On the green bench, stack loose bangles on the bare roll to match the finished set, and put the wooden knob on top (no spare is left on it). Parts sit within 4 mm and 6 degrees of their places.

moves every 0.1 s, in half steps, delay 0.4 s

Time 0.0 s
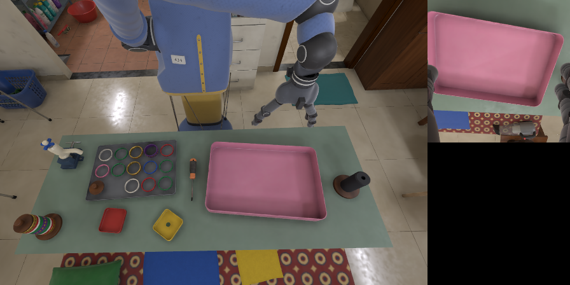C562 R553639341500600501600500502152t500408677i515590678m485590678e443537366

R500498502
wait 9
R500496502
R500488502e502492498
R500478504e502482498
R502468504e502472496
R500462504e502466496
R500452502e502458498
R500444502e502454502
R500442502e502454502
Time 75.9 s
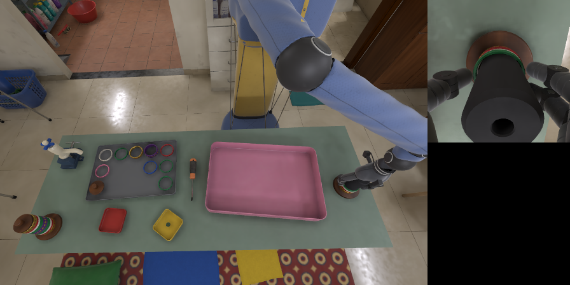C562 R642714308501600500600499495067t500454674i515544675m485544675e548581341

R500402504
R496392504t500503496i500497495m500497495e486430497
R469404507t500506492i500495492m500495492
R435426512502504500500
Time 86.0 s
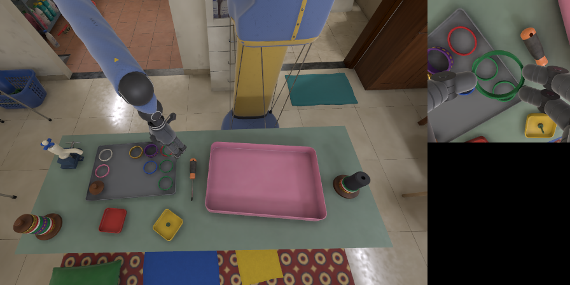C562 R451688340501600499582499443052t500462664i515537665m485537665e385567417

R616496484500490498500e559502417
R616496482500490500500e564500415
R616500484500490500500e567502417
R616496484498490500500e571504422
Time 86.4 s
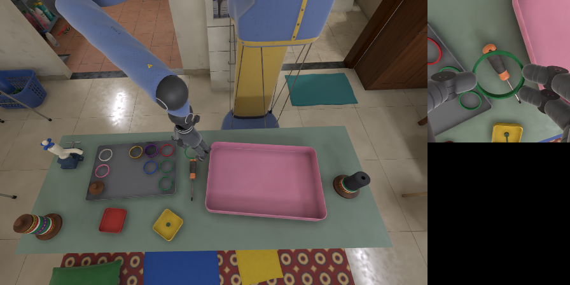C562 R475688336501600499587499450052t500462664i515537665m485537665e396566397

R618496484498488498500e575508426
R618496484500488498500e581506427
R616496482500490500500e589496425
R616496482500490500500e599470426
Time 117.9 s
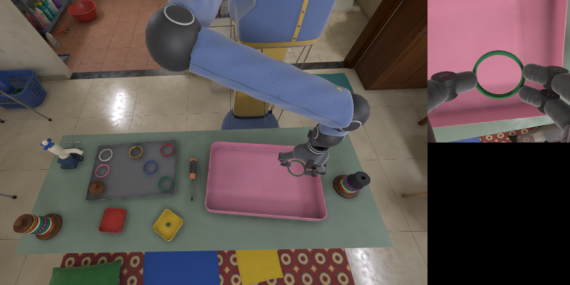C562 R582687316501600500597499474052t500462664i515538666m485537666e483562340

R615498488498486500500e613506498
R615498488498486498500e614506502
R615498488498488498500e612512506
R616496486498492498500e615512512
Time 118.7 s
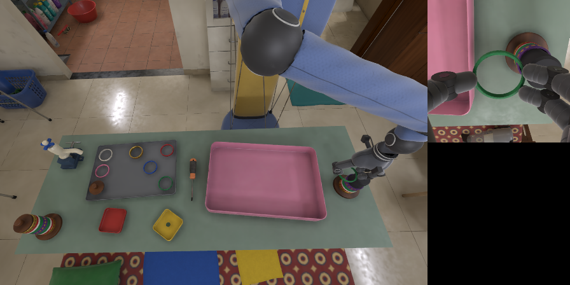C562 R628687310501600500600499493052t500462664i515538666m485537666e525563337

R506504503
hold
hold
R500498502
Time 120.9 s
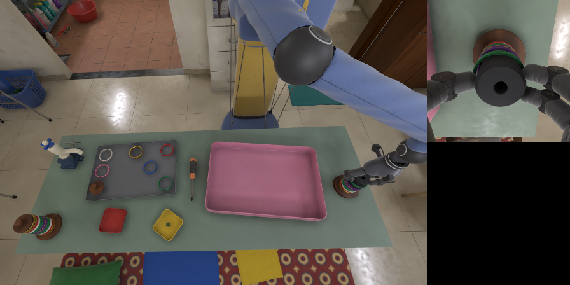C562 R642703308501600500600499495053t500462663i515538666m485537665e545576341

Rt500496506i500504506m500504506
Rt500496507i500502506m500505508
Rt500494507i500504506m500504506
hold
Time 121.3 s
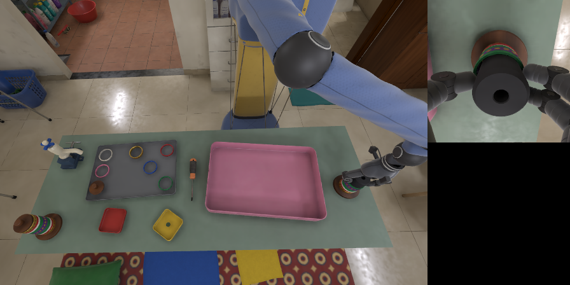C562 R642705308501600500600499495055t500461664i515539667m485538667e545577341

hold
R502484502
R502468502e502480500
R500442502e498460498
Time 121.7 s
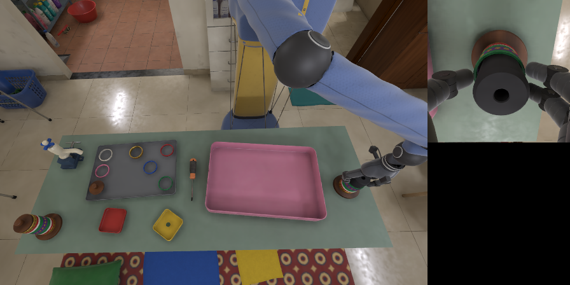C562 R642705308501600500600499495066t500455673i515544674m485544675e545577341

R496424504t500503496i500496494m500496494
R476412502500496500500t500505492i500495493m500495493
R447422505500492500500t500505492i500495492m500496492
R415444503500488500500t500503499i500499500m500500501
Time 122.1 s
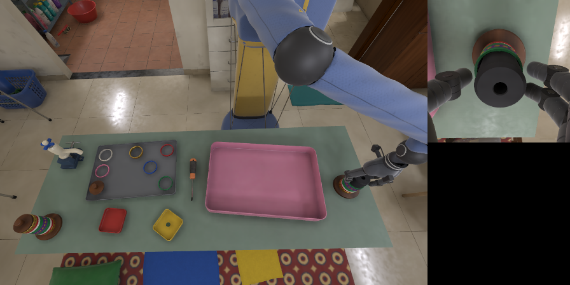C562 R642699308501600500600499495068t500454673i515545675m485544675e545572340

R395474505502486500500t500507500i500495500m500496500e401474487
R385492504502484500500t500500498i500500498m500500498e400482491
R385496504502482502500t500501502i500497498m500497498e400484495
R385500506502480502500t500495501i500502498m500502498e402490500
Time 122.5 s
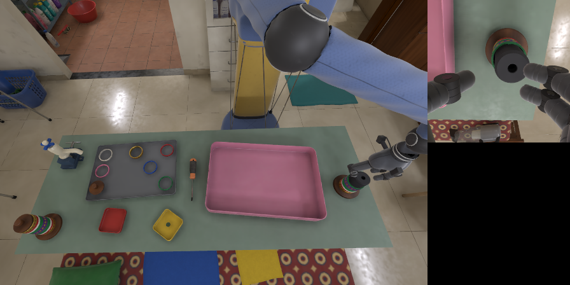C562 R632683309502600499600498501056t500460666i515539668m485539668e532561338

R387496506502480500500t500498499e401486503
R387498506502480500500e401488507
R389496504502482500500e405486512
R387498504502482502500e404488516
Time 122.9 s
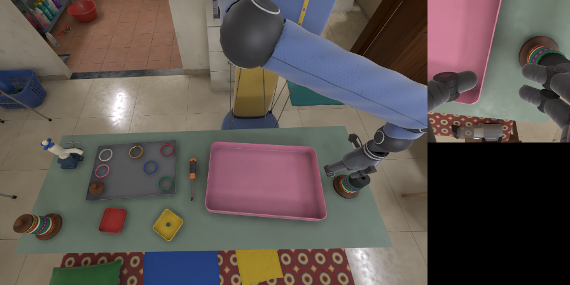C562 R611682309502600499599499512053t500462667i515537667m485537667e515558337

R389498504502482502500e404486520
R389498504500482502500
R389496504500482500500
R389496504502482500500e405492530
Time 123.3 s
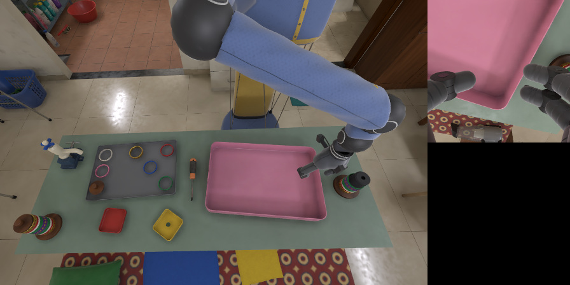C562 R584682310502600500596498527056t500460665i515539666m485539666e487553340

R387498506502480502500e411488532
R389498504500480502500e417488535
R389498506500482502500e416488539
R387496504502482500500
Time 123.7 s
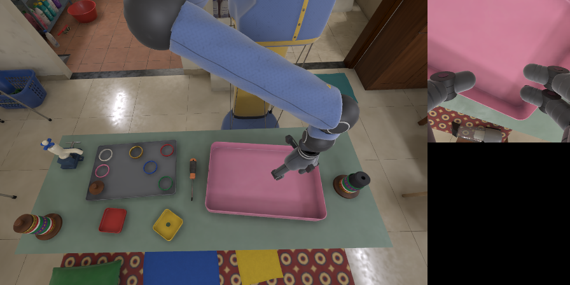C562 R560682310502600500592498540056t500460665i515539666m485539666e466550346

R387498506502482500500
R389498504500482502500e422496545
R389496504500482502500e430492546
R389496504500482502500e429490550
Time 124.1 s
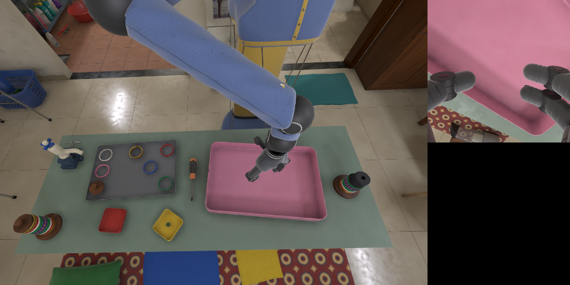C562 R536682311502600501585498553056t500460665i515539666m485539666e447547354

R389498506500482502500
R389496504500480500500
R389496504500480500500e423530560
R389496504500482502500e427530560
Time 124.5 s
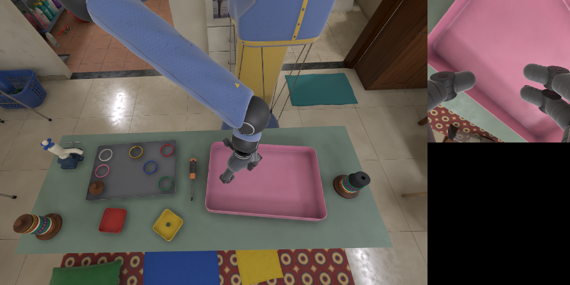C562 R511682311501600501577499564056t500460665i515539666m485539666e430545365

R387500506500482502500e437522557
R389502504500482502500e447508554
R391506505500482502500e447524554
R391512505500482502500e449540552
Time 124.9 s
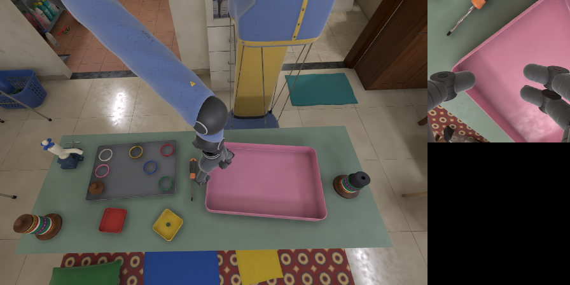C562 R487682312501600501567498574056t500460665i515539666m485539666e414548378

R391522505500482502500
R395538503500482502500
R403548504500482502500e473540530
R421564503500482502500e478554522
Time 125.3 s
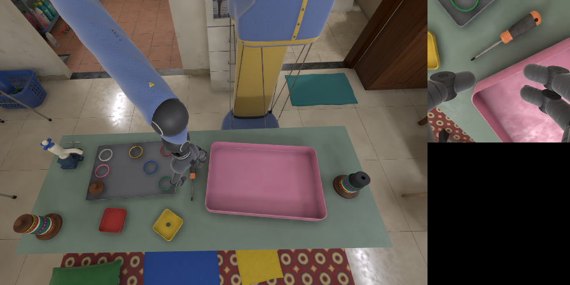C562 R463684312501600501556498583056t500460665i515539666m485539666e402552391

R436576502498482502500e485552515
R446586503498486502500e496546502
R451586504498490500500e503542494
R468576503498494500500
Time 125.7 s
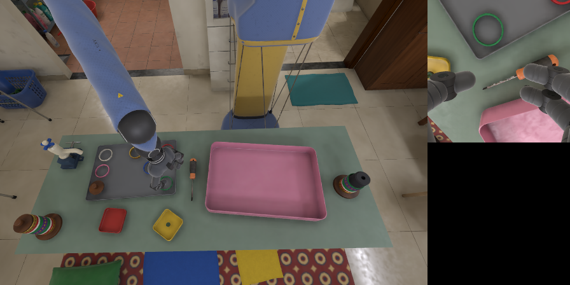C562 R443695313501600502545498589056t500460665i515539666m485539666e396560398

R486558503
R500534504498498502500
hold
hold
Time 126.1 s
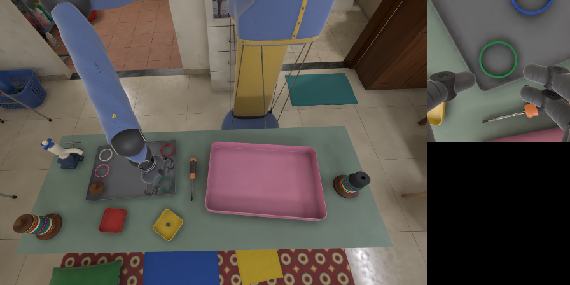C562 R432713313501600502537498593056t500460665i515539666m485539666e396568397

hold
hold
hold
hold
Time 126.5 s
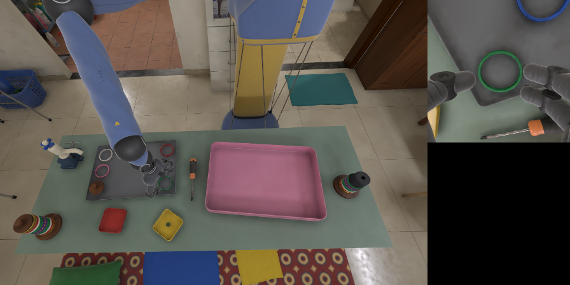C562 R432717313500600502536499593056t500460665i515539666m485539666e396570397

R504494500
hold
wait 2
R506514505500494500500
R509532507500488500500
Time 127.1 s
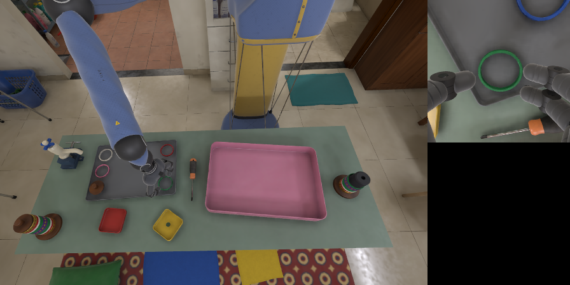C562 R432717313500600501536499593056t500460665i515539666m485539666e396570397

R507538507500490500500
R504532502
R502516502498498500500
hold
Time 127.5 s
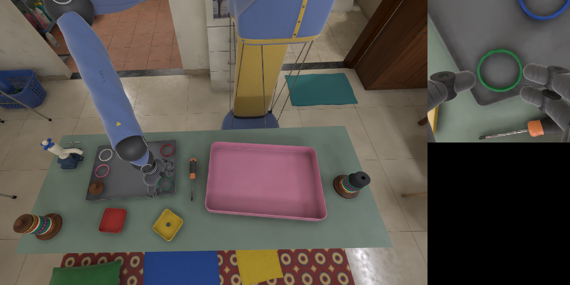C562 R433721313500600502532498595056t500460665i515539666m485539666e397572396

R502500504t500501499i500499500m500499500
Rt500504499i500497500m500497500
Ri500496499m500496499
hold
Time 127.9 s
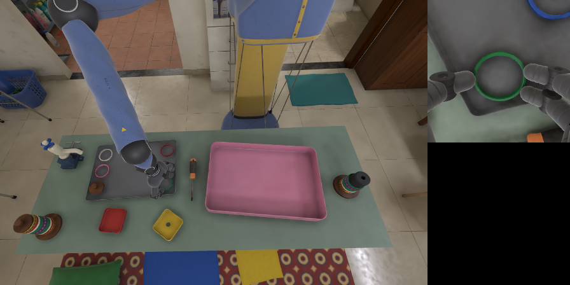C562 R433725313500600501530499595057t500460665i515539666m485539666e398574395

Rt500504499
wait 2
R502488502
R504474502
R506454503
R512438503t500503499
R530416501500504500500t500504498i500497499m500497499
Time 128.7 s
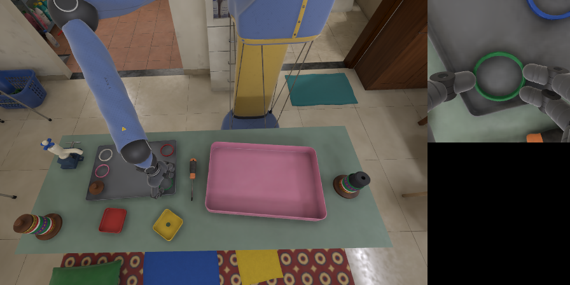C562 R433725314500600501530499595055t500461664i515538665m485538666e398574395

R550404500502508500500e505458494
R564402500502514500500t500506498i500496499m500496499
R574410498502518500500i500495499
R586424499502520500500
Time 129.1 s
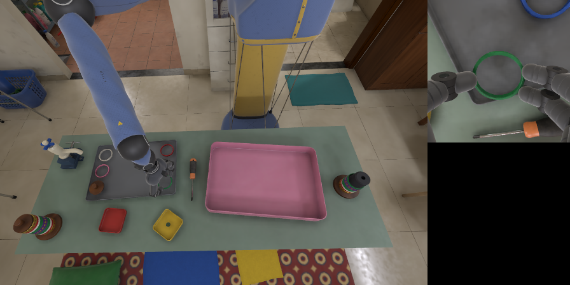C562 R434715314500600501530499595052t500462664i515537665m485537665e395569398

R598440499502522500500e532480459
R608458499502522500500e536486453
R615468498502522500500e543496446
R614482500502522500500e543502445
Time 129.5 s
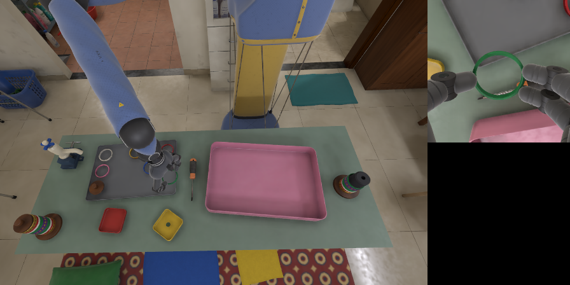C562 R446698313501600500539499592053t500462663i515537665m485537665e396563397

R617486498500522500500e549500442
R616496500500520500500e557506439
R617496498500520498500e559510441
R617494498500522498500e557512445
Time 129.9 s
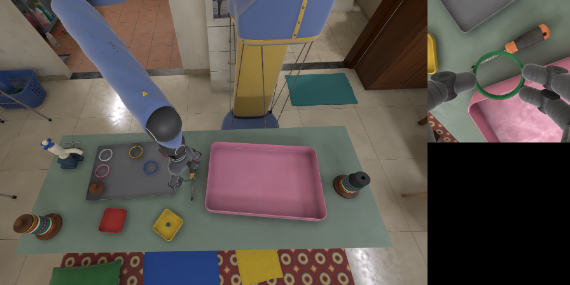C562 R471688313500600501555499584053t500462663i515537665m485537665e405559385

R616496500500522500500e561512443
R614498500500520500500e569514442
R617498498500520498500e569512446
R616498500500522498500e573516448
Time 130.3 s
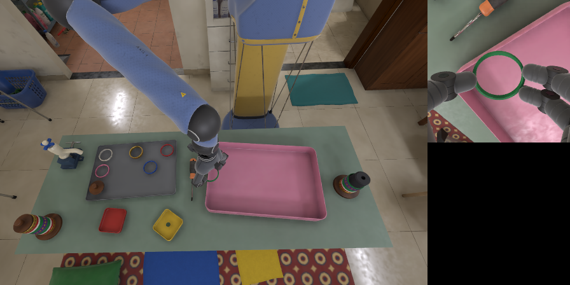C562 R492688312500600501566499575053t500462663i515537665m485537665e415559376

R614496500500522500500e577516448
R614496500500520500500e579516451
R617498498498520498500e580514455
R616500500498522498500
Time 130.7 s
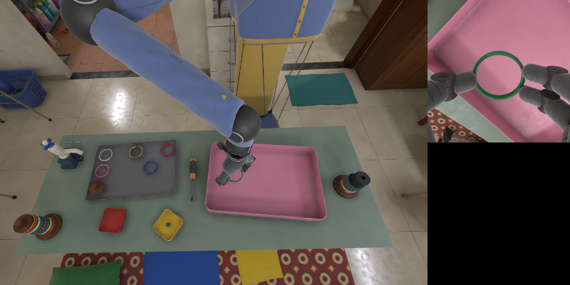C562 R519688311501600501578499563053t500462663i515537665m485537665e433562360

R616496500500522500500e594496456
R616496500500520500500e606478457
R617496498498520500500e604488463
R614498500498522500500e593514470
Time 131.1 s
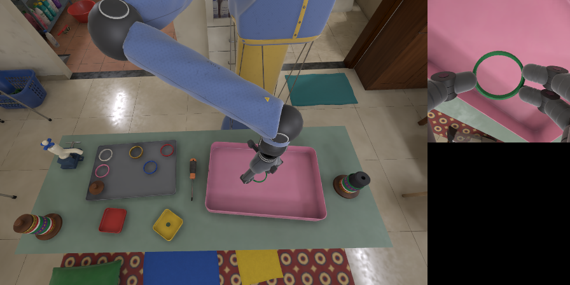C562 R543688311501600501587499549053t500462663i515537665m485537665e451564350

R615498498500522498500e595514474
R615498498500522498500e613486476
R614496500498520500500e612484480
R616494500498520500500e606500485
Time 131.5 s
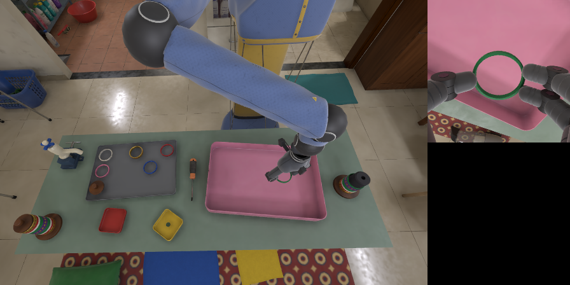C562 R567688310501600500594499535053t500462663i515537665m485537665e473562342

R616500502500522500500
R615496496498522500500
R615498498498520498500
R616500500498520498500e614502502
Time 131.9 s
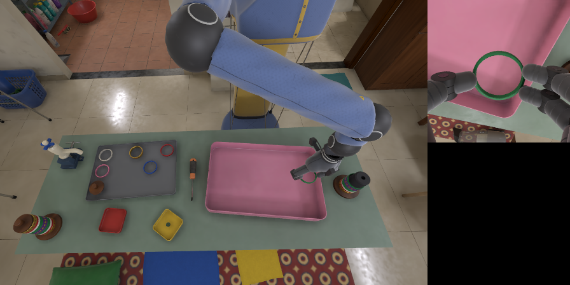C562 R591688310501600500598499520053t500462663i515537665m485537665e497561337

R614498500498518500500e622484508
R614496500498512500500e623494515
R606506501498508500500e605518515
R580506499e581518515
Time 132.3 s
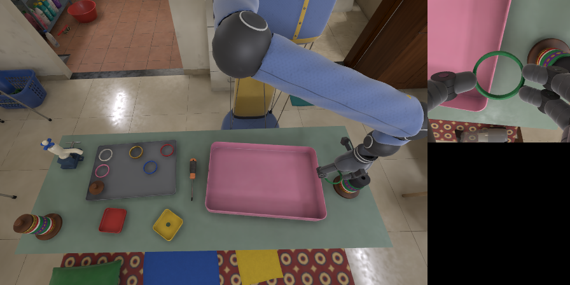C562 R616688309502600501600498504053t500462663i515537665m485537665e519564337

R550514500
R522510502
R506500501
hold
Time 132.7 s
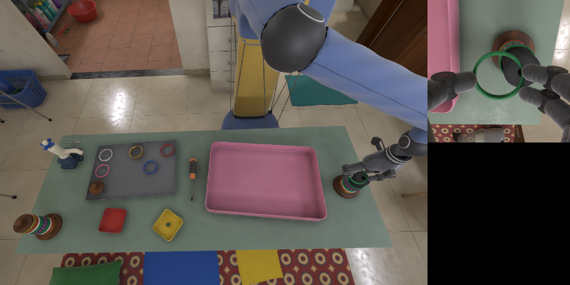C562 R639688308501600500600499495053t500462663i515537665m485537665e542564340

hold
hold
hold
hold
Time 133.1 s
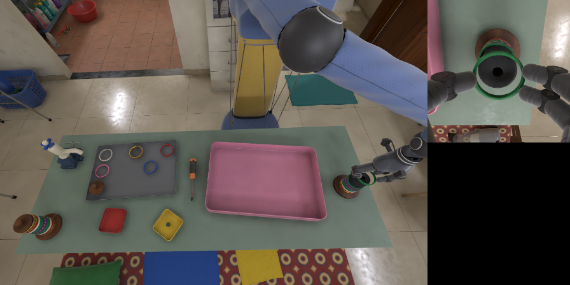C562 R643690308501600500600499496053t500462663i515537665m485537665e545565340

R498498504
hold
R500498502
hold
hold
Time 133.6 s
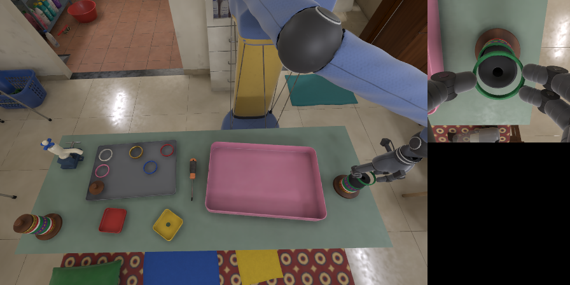C562 R643690308501600499600499496053t500462663i515537665m485537665e544565340

R500506504
R500514504t500505499i500496499
R500520502t500504499m500497499
R500520500
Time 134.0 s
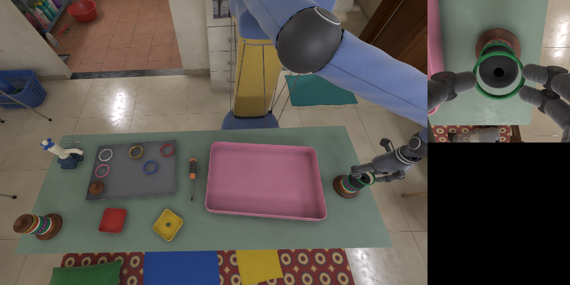C562 R643690308501600499600499496053t500462663i515537665m485537665e544565340

R500520502
R500520502i500497499
R502524502
R502528502
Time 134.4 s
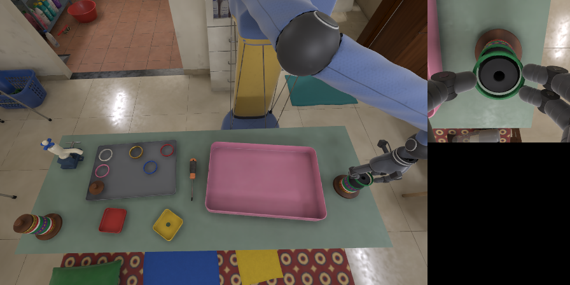C562 R643694308501600500600499496053t500462664i515537665m485537665e545568340

R500528502
R500524502t500503499i500498499m500498499
Rt500501500i500499500m500499500
R502496502t500499501i500501501m500501501
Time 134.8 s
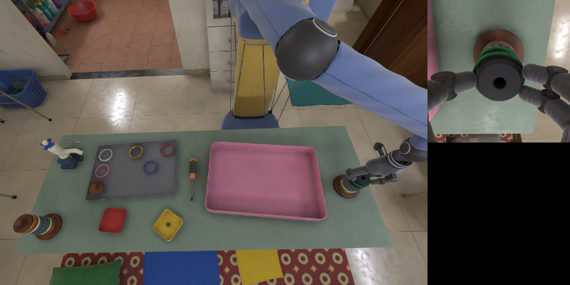C562 R643700308501600500600499496053t500462664i515537665m485537665e546572341

Rt500498503i500502504m500502504
R500494502t500496506i500504506m500504506
Rt500496507i500505507m500504507
Rt500497506i500504506m500504506
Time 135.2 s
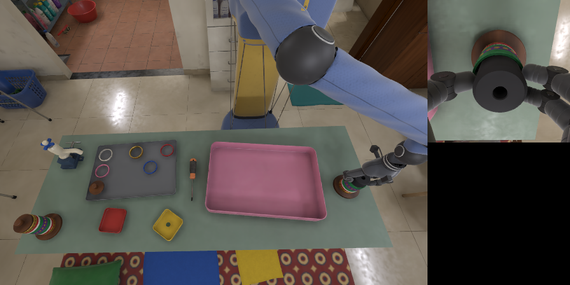C562 R643703308501600500600499496053t500461664i515537665m485537665e546574341

Rm500503504
Ri500501502
hold
Rt500499500
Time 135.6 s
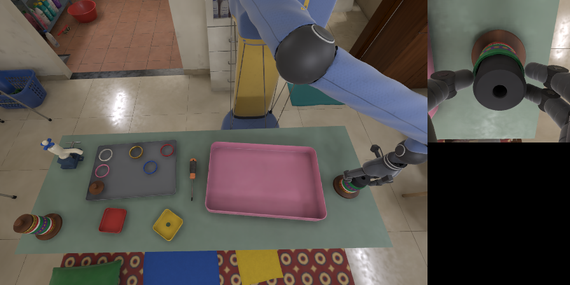C562 R643703308501600499600499496063t500456671i515542672m485542672e546574341

hold
R500488502
R500474502e504484498
R502448502e500468498
R500426504t500502496i500498496m500498496
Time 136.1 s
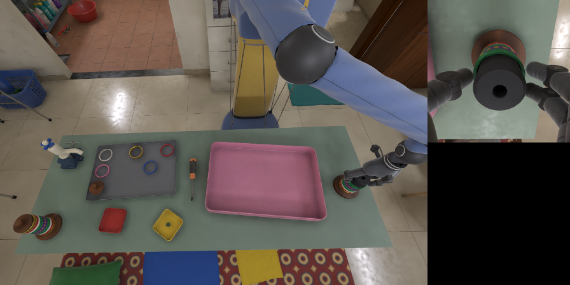C562 R643703308501600499600499496066t500455673i515544675m485544675e546574341

R473420508500502500500t500505492i500495492m500495492
R441428511502504500500e437454489
R412450515502504500500t500503498i500500501m500500501e413464486
R394476517502506500500t500506500i500496501m500496501e397480487
